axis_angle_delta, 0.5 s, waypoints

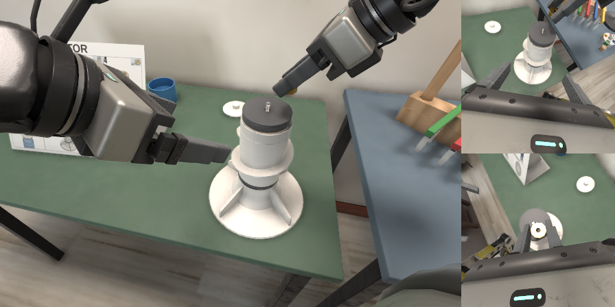R 378 -228 300, 49 38 -79, 62 -78 1, 29. L 336 -64 292, 25 -71 -66, -94 -33 0, 105. Base. Head -22 46. Camera 115 -30 471, 65 -26 -72, -37 -93 0

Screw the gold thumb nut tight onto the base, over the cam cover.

right position: -1.0 0.7 -0.5; rotation: 0.09 0.23 0.97 2.1; gripper: 2.6
left position: 0.0 0.0 0.0
base: 0.0 0.0 0.0
